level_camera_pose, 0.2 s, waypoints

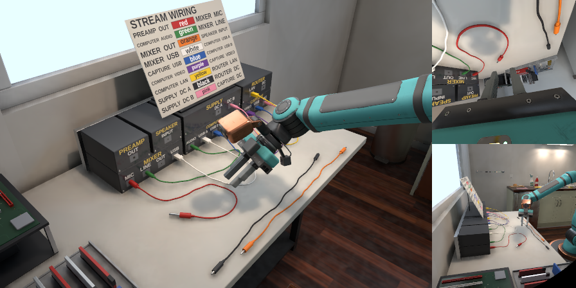R 45 573 695, -69 64 -32, 43 2 -90, 26. Camera 677, 0 56 83, 100 0 0
R511643424431564468543502410026

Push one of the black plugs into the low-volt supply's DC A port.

R507647393447564445572500430026
